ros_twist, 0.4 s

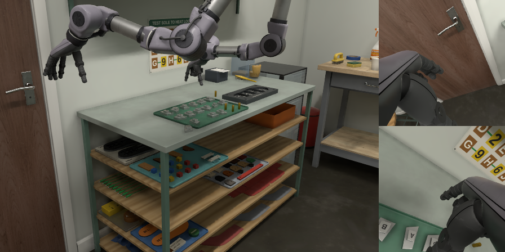R 481 -302 986, 0 -2 -100, 89 -46 1, 72, tips 15 -12 123, 26 105 125, 5 43 74, -11 40 66, -27 38 59. L 593 425 1133, 0 0 -100, -100 0 0, 96, tips 15 12 123, 26 -105 124, 5 -106 125, -16 -106 122, -40 -102 103. Base. Camera -269 1267 1389, 42 -84 -35, -89 -45 1

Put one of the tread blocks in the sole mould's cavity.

right_twist: {linear: {x: 0.000, y: 0.011, z: 0.001}, angular: {x: 0.03, y: 0.00, z: -0.03}}
right_gripper: {position: 0.071}
right_thumb: {thumb_x: 0.000, thumb_y: 0.000, thumb_z: 0.000}
right_index: {index_x: 0.000, index_y: 0.000, index_z: 0.000}
right_middle: {middle_x: 0.000, middle_y: 0.000, middle_z: 0.000}
right_ring: {ring_x: 0.000, ring_y: 0.000, ring_z: 0.000}
right_little: {little_x: 0.000, little_y: 0.000, little_z: 0.000}
left_twist: {linear: {x: 0.000, y: 0.000, z: 0.000}, angular: {x: 0.00, y: 0.00, z: 0.00}}
left_gripper: {position: 0.096}
left_thumb: {thumb_x: 0.000, thumb_y: 0.000, thumb_z: 0.000}
left_index: {index_x: 0.000, index_y: 0.000, index_z: 0.000}
left_middle: {middle_x: 0.000, middle_y: 0.000, middle_z: 0.000}
left_ring: {ring_x: 0.000, ring_y: 0.000, ring_z: 0.000}
left_little: {little_x: 0.000, little_y: 0.000, little_z: 0.000}
cmd_vel: {linear: {x: 0.000, y: 0.000}, angular: {z: 0.000}}
